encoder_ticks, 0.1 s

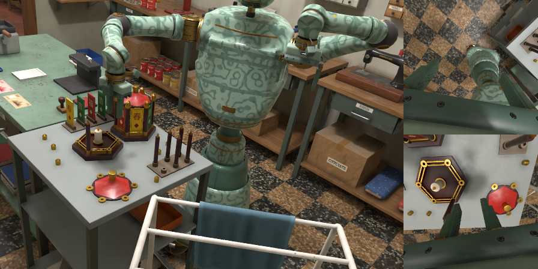R joints 98 52 -96 85 125 -104 82, 528 -337 211, 0 0 -100, 29 96 0, 36. L joints 147 54 -114 120 162 -114 99, 353 239 408, 0 0 -100, 0 -100 0, 110. Torso joints 370. Base. Camera 1612 238 852, -85 -20 -50, -30 95 13
3168,2636,952,3014,3468,863,2985,36,3722,2658,756,3412,3891,749,3170,110,370,0,0,2048

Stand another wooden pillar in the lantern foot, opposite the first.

3155,2607,956,3082,3453,876,2985,36,3722,2659,756,3413,3891,750,3170,110,370,0,0,2048
